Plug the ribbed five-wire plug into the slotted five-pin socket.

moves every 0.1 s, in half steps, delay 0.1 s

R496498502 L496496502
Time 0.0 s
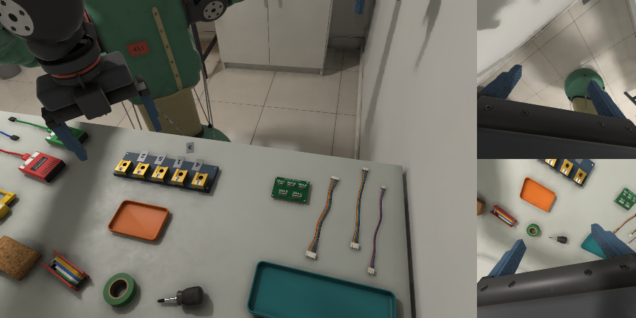C550 R443585332500600500591500542110e321548361 L577595443500600500409500458110e584575564

R505498506500496500500 L498496504
R516500505500490500490 L498496500
R537504509498478498500
R562508517498466498491
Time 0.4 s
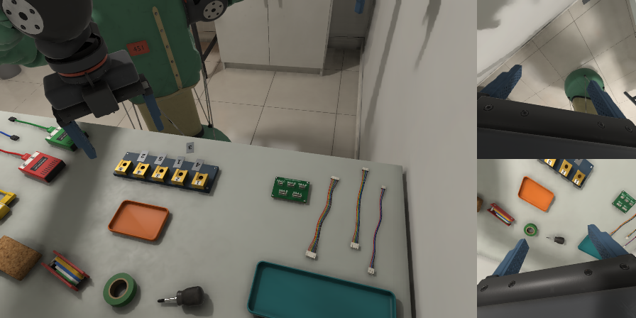C550 R446586333500600500588500547100e323548360 L577594443500600500409500458110e585575564

R584512525498456498500e585508483
R601516529498446498490e599510483
R603518529498444496500e603518483
R605524529498442496490e605524485 L496496502
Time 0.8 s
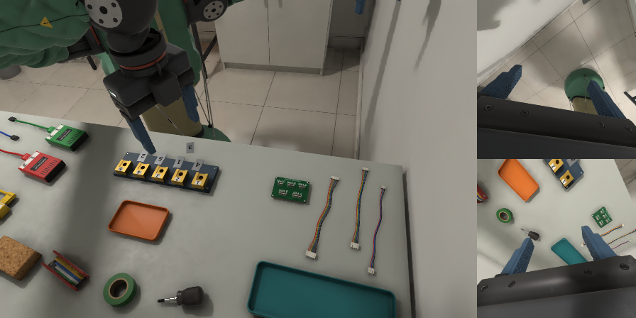C550 R466589338501600499566500575081e338549358 L577595443500600500409500458110e585575564

R605526527498442496500e607528487
R605528527498442496491e610532490
R603530527500442496500e608536495
R605534527500442496490e610540498
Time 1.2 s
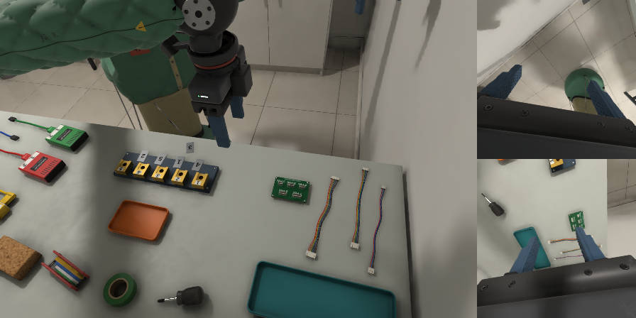C550 R489595344504600499528500596062e358554355 L577595443500600500409500458110e584575564

R603536525499444494500e608544501
R605540527499442494491e611548504
R603546525500442496500e613552510
R603550525500442496490e612558514
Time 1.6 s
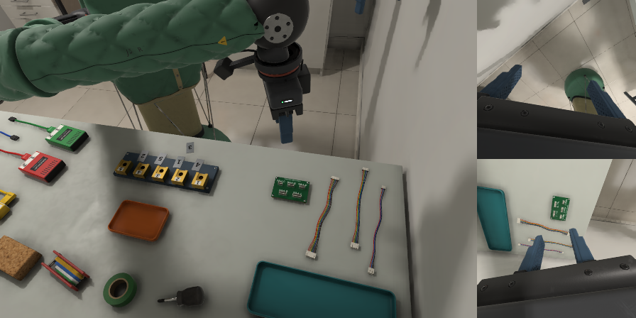C550 R513604349506600502484499599043e380561356 L577595443500600500409500458110e584575564

R599552526499444494500e610558519
R599558526499442494497e611562525
R594566524502440496500e613564532
R590570522502442496500e612568536
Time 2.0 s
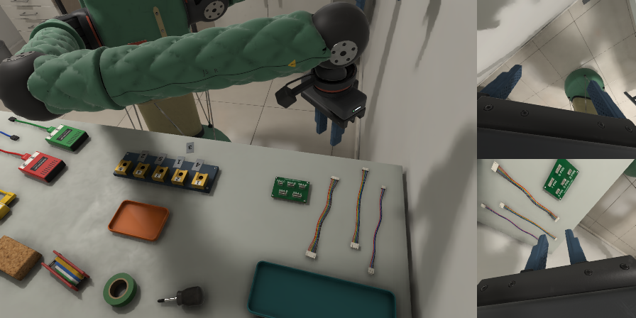C550 R535617354507600506444499583030e401572359 L577595443500600500409500458110e584575564

R590574522502442496500e612570544
R582578519502444496500e607570549
R572576518502448498500e603568555
R554564515500456498500e587556551
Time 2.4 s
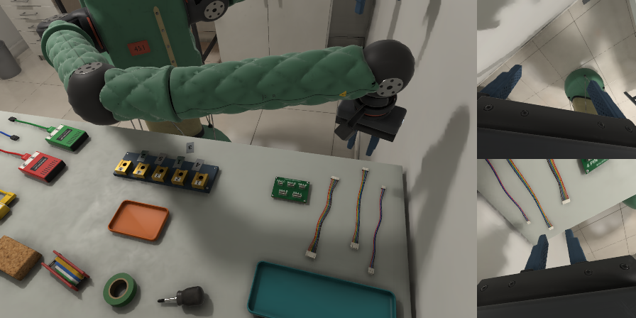C550 R554634359505599511415499552030e422585367 L577595443500600500409500458110e584575564

R535544509500470496500
R518528504500482498500
R506512503500490498500
R500504502
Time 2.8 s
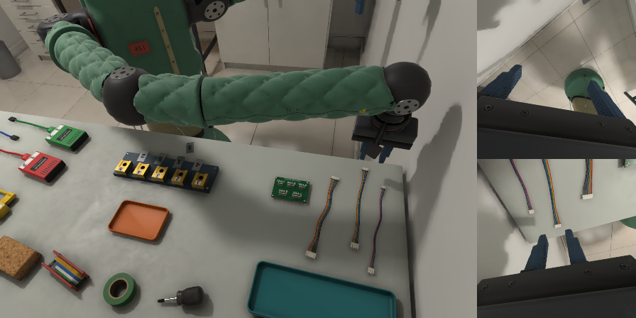C550 R561643361504599513406499533030e433592374 L577595443500600500409500458110e584574564

hold
hold
R498496502
hold
hold
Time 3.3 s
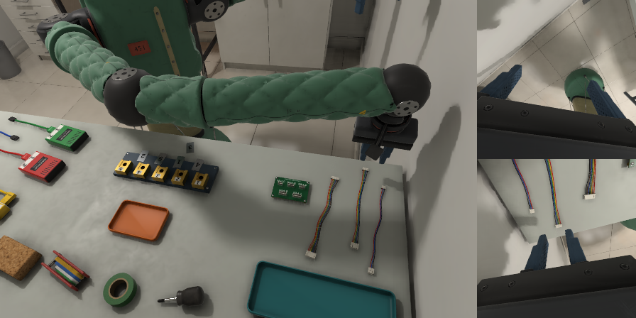C550 R562644361504599513405500533030e433593374 L577595443500600500409500458110e584575564

R494492503
hold
L496496502
hold
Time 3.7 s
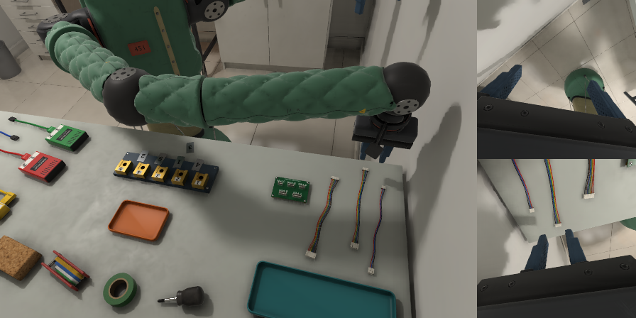C550 R561643361504599513406500533030e433593374 L577595443500600500409500458110e584574564

hold
R494510501
R492526501500502500495
R492548501500504500500
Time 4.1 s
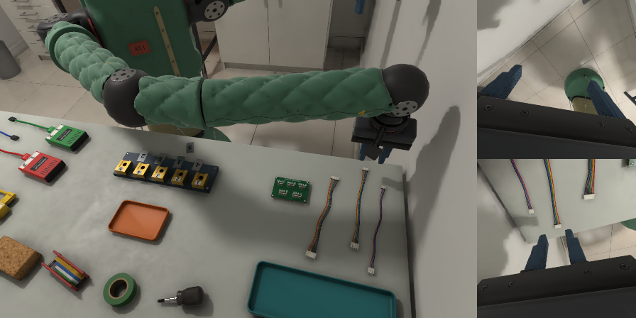C550 R561645361504599513406500533030e433593374 L577595443500600500409500458110e584575564

R494558501500504500500e513538507
R494550503498504500500
R496530504
R499516508
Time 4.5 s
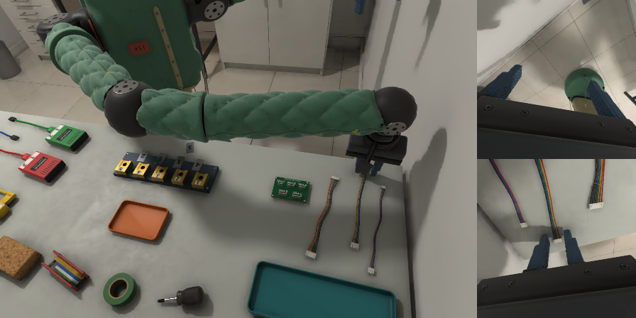C550 R560657361504599512407500536025e431599372 L577595443500600500409500458110e584575564

R501512508
R499506506
hold
R499506506502500500500 L498498500
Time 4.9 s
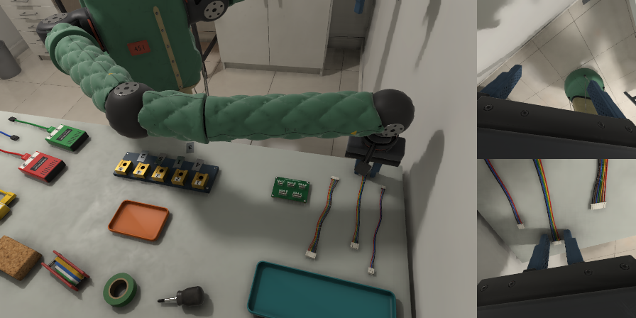C550 R560658361504599511407500536025e432600372 L577594443500600500409500458110e584575564

hold
R498506504
R498502502
R496500500502500500475
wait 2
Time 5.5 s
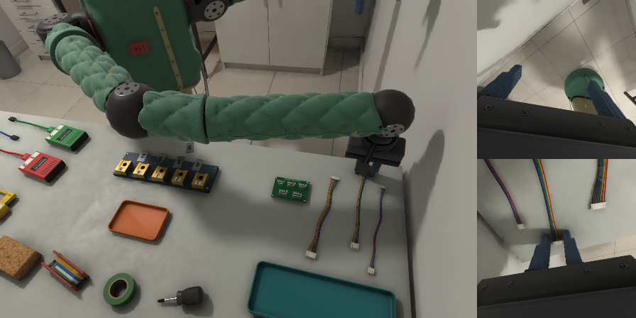C550 R561658361504599512407500536014e432600372 L577595443500600500409500458110e584575564

hold
R496498500
hold
hold
hold
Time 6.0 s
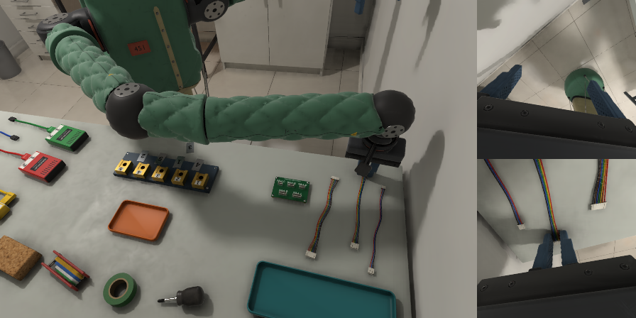C550 R560658361504599512407500536014e432601372 L577595443500600500409500458110e584574564

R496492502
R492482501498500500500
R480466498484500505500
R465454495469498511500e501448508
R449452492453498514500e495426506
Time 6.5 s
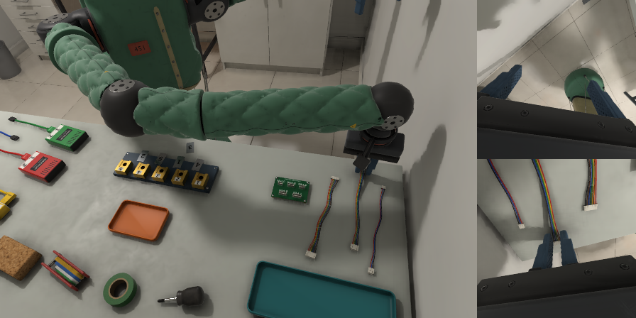C550 R558654361502600505407500536014e430597371 L577595443500600500409500458110e584575564

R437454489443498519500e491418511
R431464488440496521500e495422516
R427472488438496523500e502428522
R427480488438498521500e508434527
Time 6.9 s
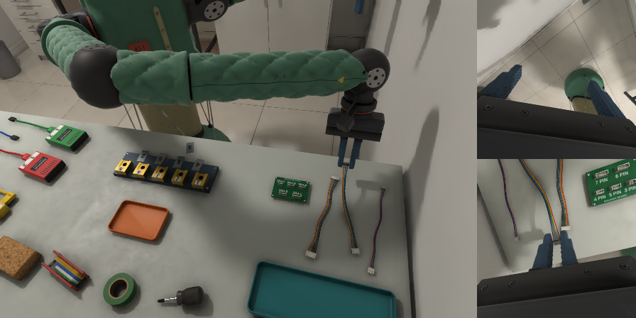C550 R545646358489592463405502533014e425578371 L577595443500600500409500458110e584575564

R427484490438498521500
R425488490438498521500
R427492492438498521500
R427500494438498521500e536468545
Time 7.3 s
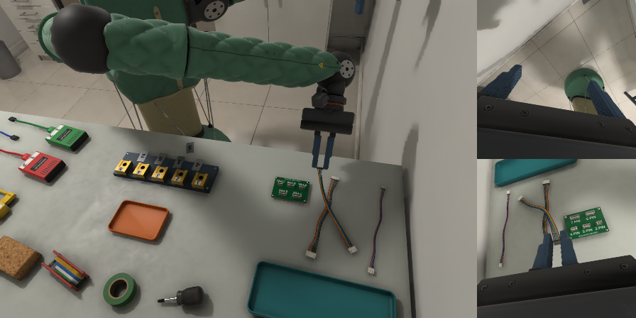C550 R529643356478564426405502530014e424562376 L577595443500600500409500458110e584574564

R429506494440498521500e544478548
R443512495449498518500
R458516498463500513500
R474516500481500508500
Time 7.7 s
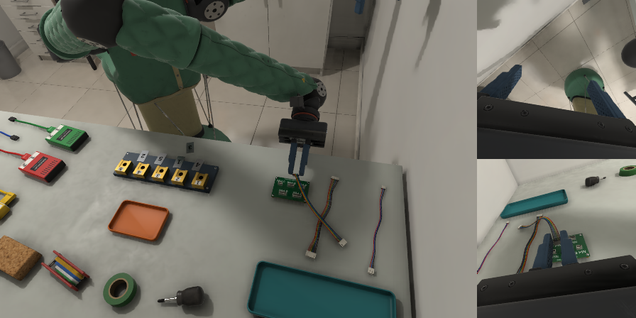C550 R516646354474525407404500527014e429555385 L577595443500600500409500458110e584575564

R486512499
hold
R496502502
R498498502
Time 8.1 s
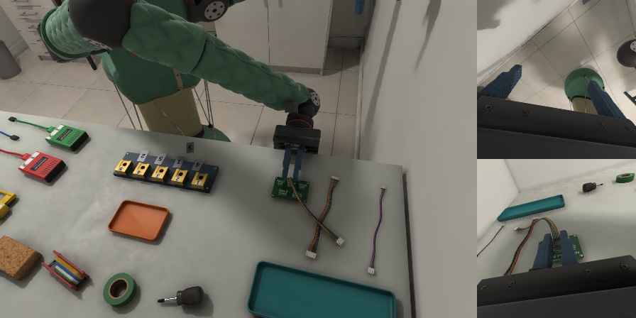C550 R513648354473520406404500527014e432556386 L577595443500600500409500458110e584574564

hold
hold
R500502500
R500508500500502500500
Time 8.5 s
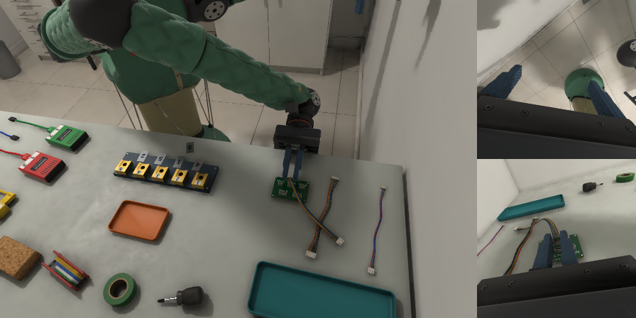C550 R514648354473520406404500527014e432556386 L577595443500600500409500458110e584575564

R500508500
R498506500
R498506500
R496506498
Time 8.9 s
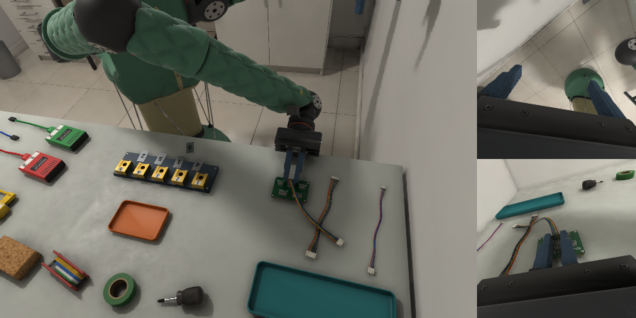C550 R514651354473520406404500528014e433558386 L577595443500600500409500458110e584575564

R496506498502500498500
R496508502
hold
hold
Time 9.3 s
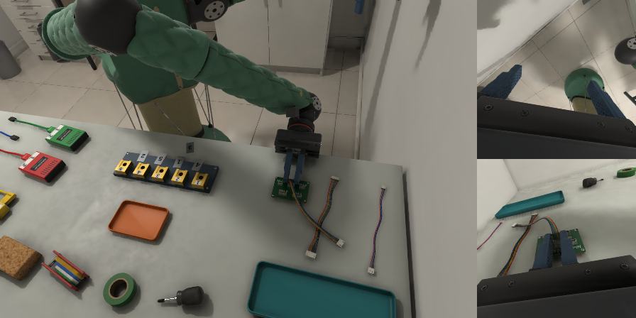C550 R514652354473520406404501528014e433559385 L577595443500600500409500458110e584574564

hold
R496508502506500499500
R496512502
R496514502506500499500
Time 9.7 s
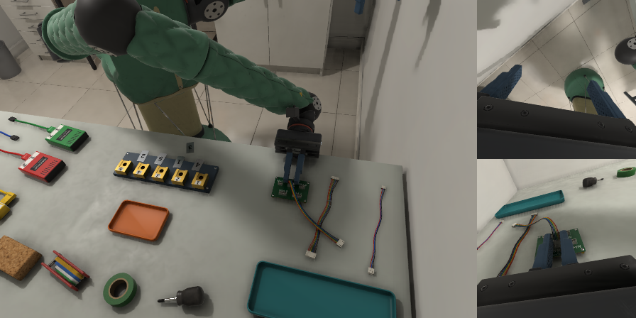C550 R514652354473521406404501528014e433559385 L577595443500600500409500458110e584574564

R498516504508500499500
hold
hold
hold
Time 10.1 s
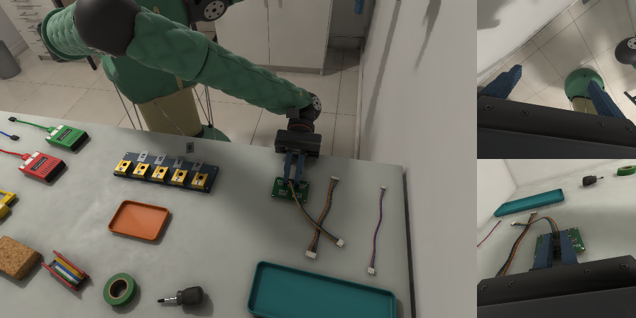C550 R514652354473522406404500528014e433560385 L577595443500600500409500458110e584574563

R496506502504500500500
R496500500502500500510
R496498500500500500505
hold
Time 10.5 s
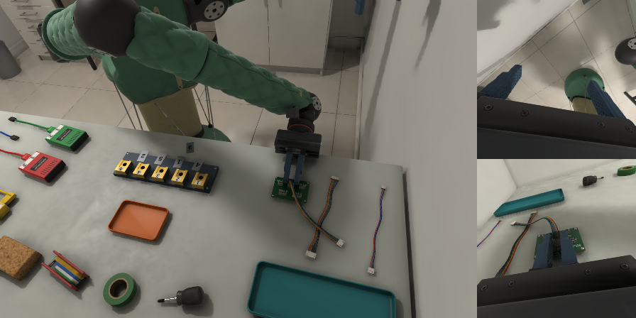C550 R514652354473522406404500528017e432560385 L577595443500600500409500458110e584575564

hold
hold
R498496502
R498496502
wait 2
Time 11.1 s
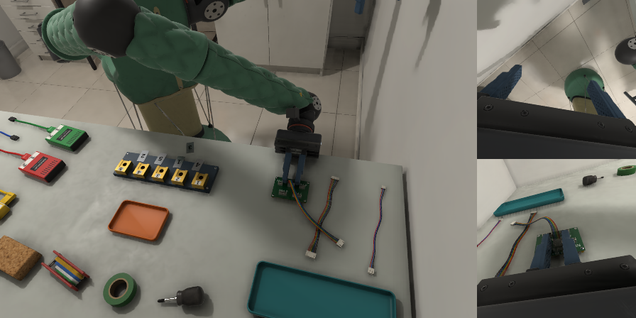C550 R514652354473522406404500528019e432560385 L577595443500600500409500458110e584575564

R498486500
R498476500
R496480502
R496490502
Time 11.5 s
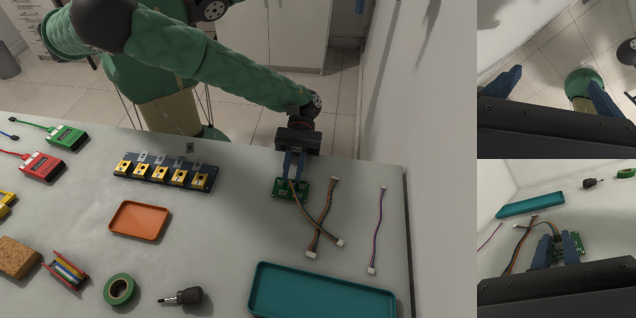C550 R514650354473522406404500528019e432558385 L577595443500600500409500458110e584575564

hold
R498496500500502500490
hold
hold
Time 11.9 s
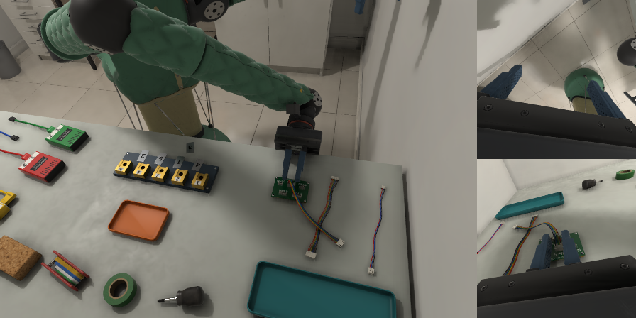C550 R514649354472522407404500528019e431558385 L577595443500600500409500458110e584575564

hold
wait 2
R498498500
hold
hold
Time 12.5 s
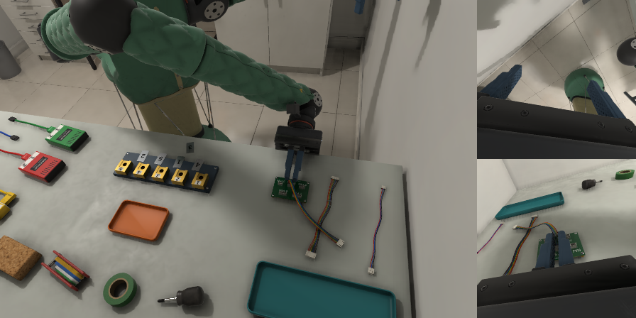C550 R514649354472522407404500528008e431558385 L577595443500600500409500458110e584575564

hold
R498502500
R498506500e514514505
R498508502
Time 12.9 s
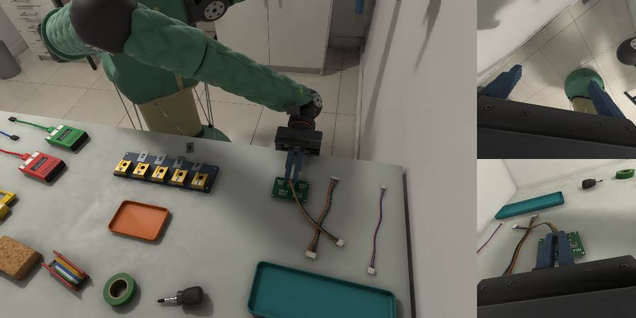C550 R514650354472522407404500528008e432558385 L577595443500600500409500458110e584575564

R498506502502498498500
R496508502
R496510502
R498512502504500500500
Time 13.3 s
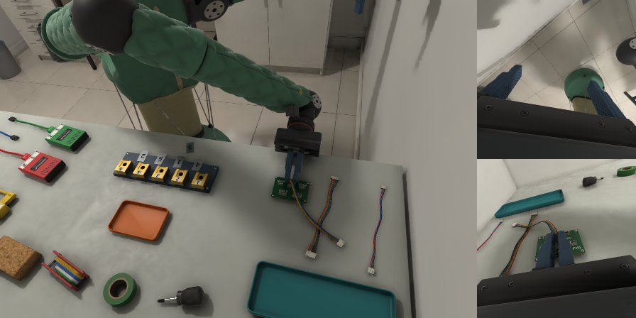C550 R514651354473522406404501528008e432558385 L577594443500600500409500458110e584574564

R498514502
hold
hold
hold
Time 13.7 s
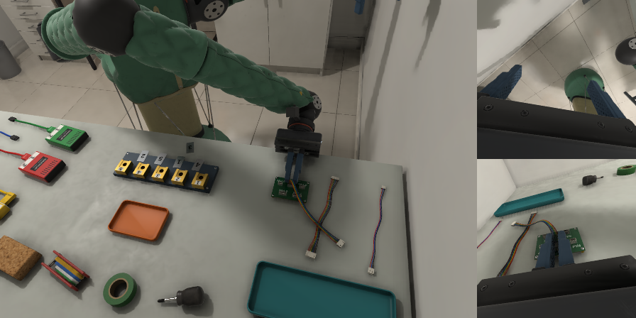C550 R514652354473523406404500528008e432559385 L577595443500600500409500458110e584574564

R496502500502500500500
R496498500502500500512
R498494502502500500500
R498490504502500500524
R501482514504500498500
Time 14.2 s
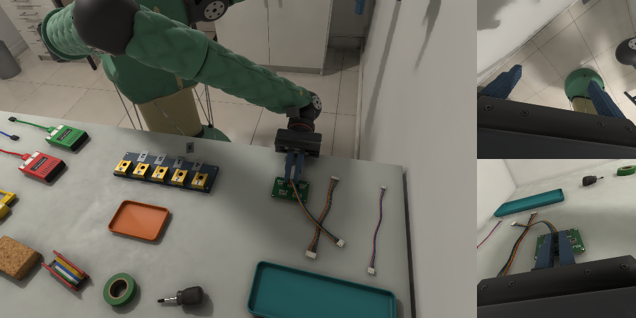C550 R514652354473523406404500528019e432559385 L577595443500600500409500458110e584574564

R504476528506500497518
R510464547508500497500
R513454561510500497510
R516450565512500497500e510482519
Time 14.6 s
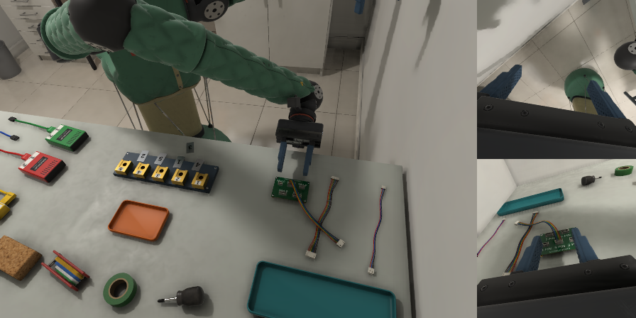C550 R516647360473527407404500528050e431556386 L577595443500600500409500458110e584575564

R515454561512500497500e512486519
R512464545508502497500e511494515
R506476528506502497500
R501486514
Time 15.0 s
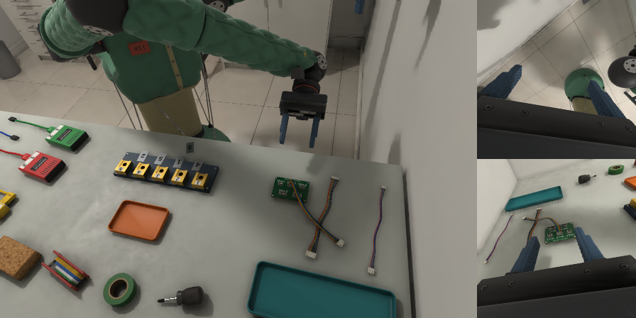C550 R519638372474534410404500528060e431551389 L577595443500600500409500458110e584574564

hold
hold
hold
hold
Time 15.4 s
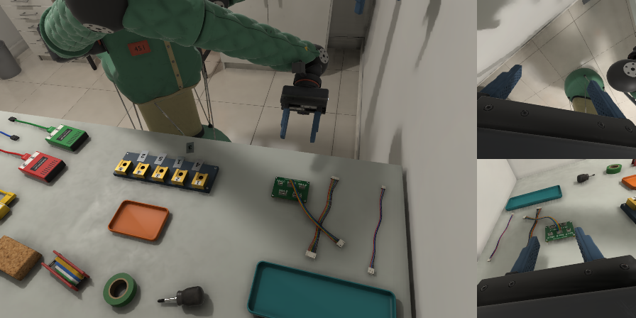C550 R520637374474536410404500528060e431550389 L577595443500600500409500458110e584574564

hold
hold
hold
hold
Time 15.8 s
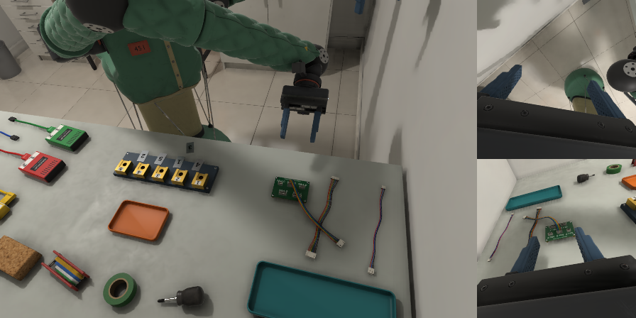C550 R520637374474536410404500528060e431550389 L577595443500600500409500458110e584574564

hold
hold
hold
hold
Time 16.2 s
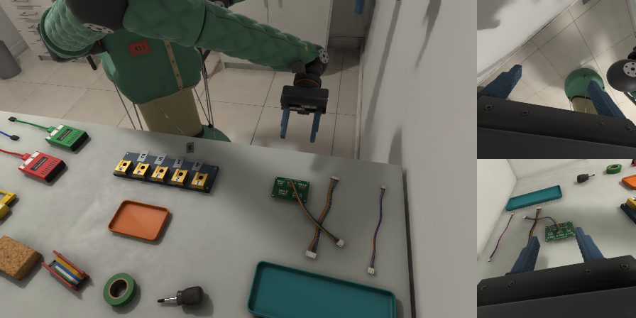C550 R520637374474536410404500528060e431550389 L577595443500600500409500458110e584574564

done
